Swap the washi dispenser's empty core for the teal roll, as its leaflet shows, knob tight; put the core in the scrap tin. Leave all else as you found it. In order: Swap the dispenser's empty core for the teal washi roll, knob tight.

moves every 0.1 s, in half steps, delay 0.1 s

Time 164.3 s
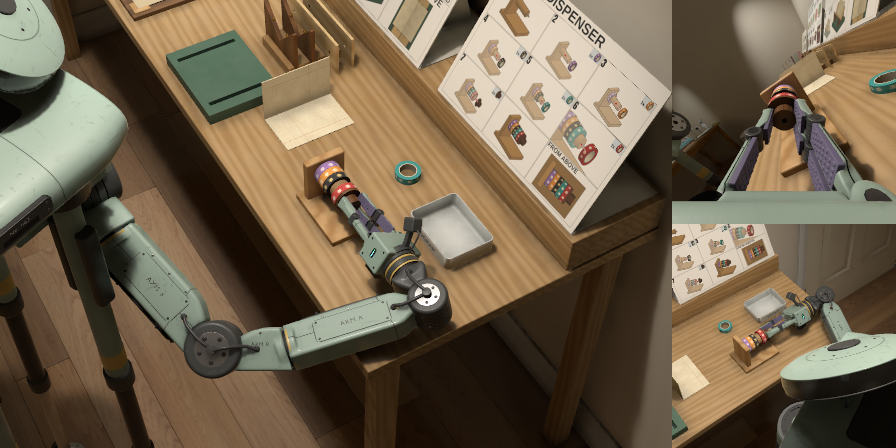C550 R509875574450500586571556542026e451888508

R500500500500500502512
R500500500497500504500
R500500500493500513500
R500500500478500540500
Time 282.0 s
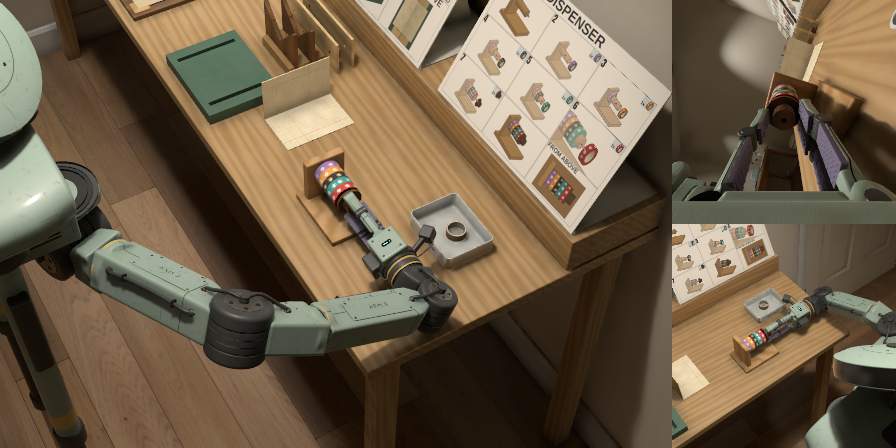C550 R509875573450500586533592519037e465840483

R500502500556500405500
R500500500556500405500e490554488
R500500500557500401500
R500500498556500403500e486556491
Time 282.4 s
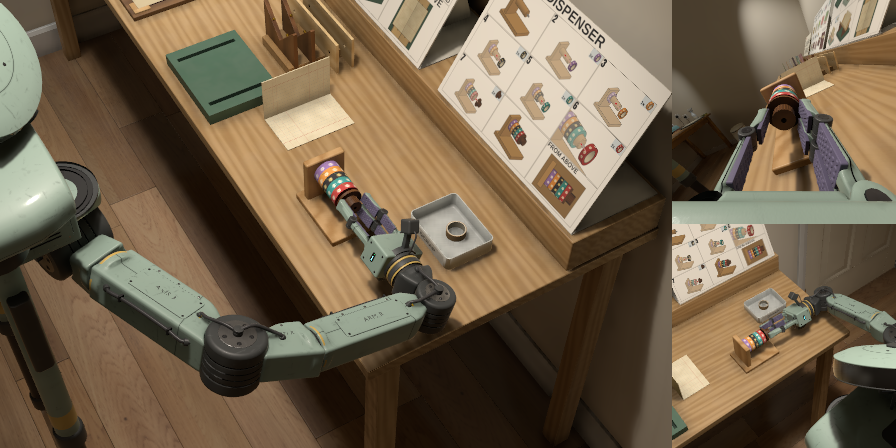C550 R509875574450500586581534548037e463851480

R500502500556500403500
R500500500554500403500e490558500
R500500500551500410481
R500500500531500447500
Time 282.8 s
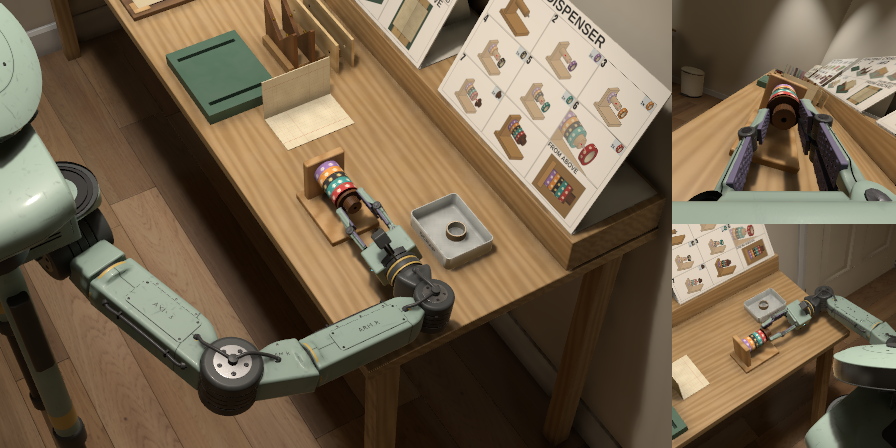C550 R509875573450500586577454545037e461864479

R500500500505500495500e500500500
R500500500477500542500e505470497
R500500500455500579500
R500500500444500595500e511438498
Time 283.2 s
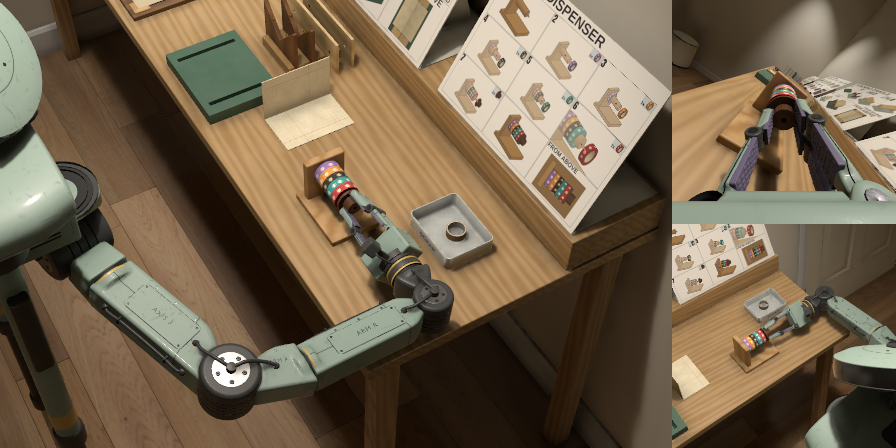C550 R509875573450500586571443541026e460866479

R500500500444500595500
R500500500443500599490e509434504
R500500500443500599500
R500500500444498597500
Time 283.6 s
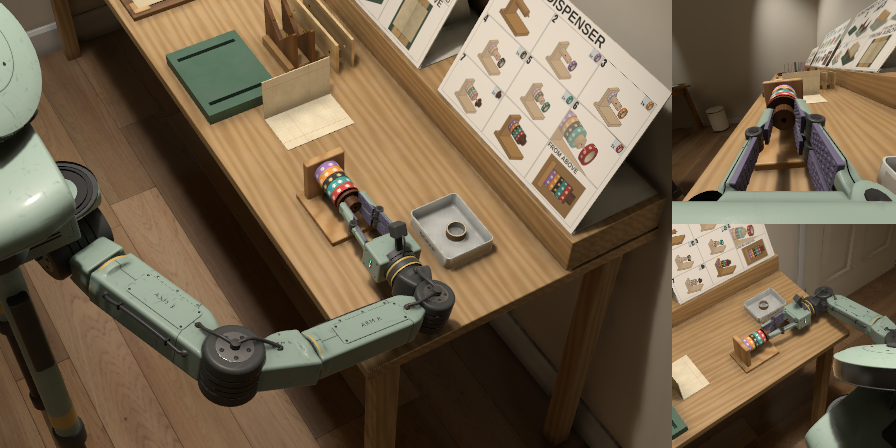C550 R509875573450499587585521549025e463854479

R500500500444498597500e513440519
R500500500444498597500
R500500500444498595500
R500500500444498597500e511450527
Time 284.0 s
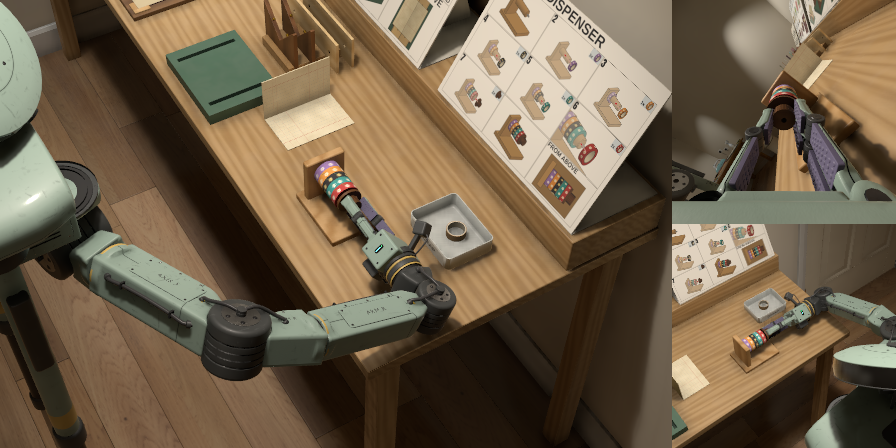C550 R509875573450500587544586526025e465841482

R500500502447498591512
R500500500468498555500
R500500500491500514500
R500500500
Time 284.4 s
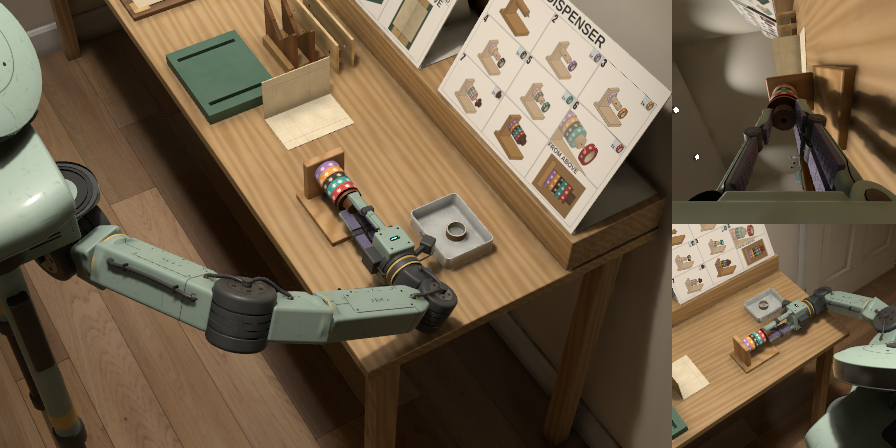C550 R509875573450500587487599493030e467834487

hold
hold
hold
hold
R500500500524500460500e499514494
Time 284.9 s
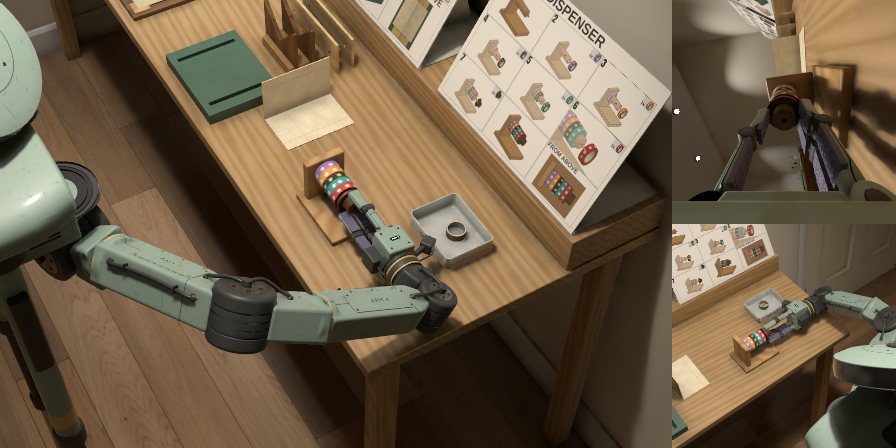C550 R509875573450500587488599493037e467834487

R500500500547500420500
R500500500554500405500
R500500500554500405500e488548477
R500500498554500405500
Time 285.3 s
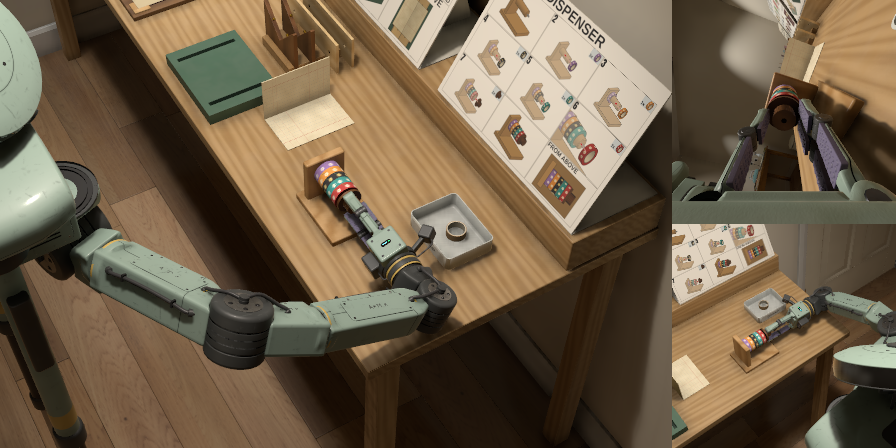C550 R509875574450500587534592520037e465840483

R500500500554500403500e489552482
R500500500556500403500
R500500500556500403500e488560489
R500502498556500405500e489554494
